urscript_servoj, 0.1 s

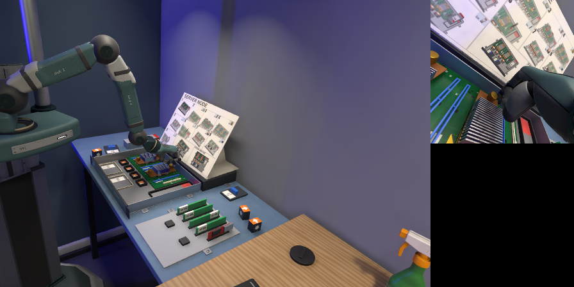R joints -59 57 111 -41 0, 347 502 894, 14 23 -96, 50 82 26, 0, tips 21 44 80, 17 50 125, 6 44 75. Torso joints 765. Base. Camera 1091 -450 1548, -45 80 -40, 85 52 9
servoj([-1.0243, 0.9895, 1.9455, -0.7072, -0.0010])
rq_move(255)
set_thumb([0.021, 0.044, 0.080])
set_index([0.017, 0.050, 0.125])
set_middle([0.006, 0.044, 0.075])
set_torso([0.765])
set_base([0.000, 0.000, 0.0000])

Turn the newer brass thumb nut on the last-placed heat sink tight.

servoj([-1.0291, 0.9536, 1.9736, -0.6990, 0.0030])
set_thumb([0.021, 0.045, 0.080])
set_index([0.018, 0.046, 0.124])
set_base([0.000, 0.000, 0.0001])
